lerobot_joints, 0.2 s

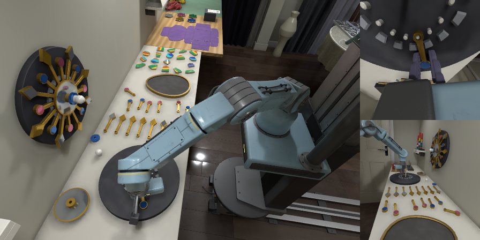R joints -47 63 -15 66 -1 63 81, 565 416 833, 0 -1 -100, -93 -37 0, 17. Torso joints 524. Base. Camera 435 662 1514, 5 -68 -73, -99 -14 6
{"j1.pos": -46.7, "j2.pos": 62.7, "j3.pos": -15.0, "j4.pos": 65.9, "j5.pos": -0.6, "j6.pos": 62.8, "j7.pos": 81.3, "grip.pos": 23, "t1.pos": 524.0, "forward.pos": 0.0, "left.pos": 0.0, "turn_left.pos": 0.0}

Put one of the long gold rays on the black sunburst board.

{"j1.pos": -46.6, "j2.pos": 61.2, "j3.pos": -15.3, "j4.pos": 65.5, "j5.pos": -1.5, "j6.pos": 65.0, "j7.pos": 80.6, "grip.pos": 23, "t1.pos": 524.1, "forward.pos": -0.1, "left.pos": 0.0, "turn_left.pos": 0.0}
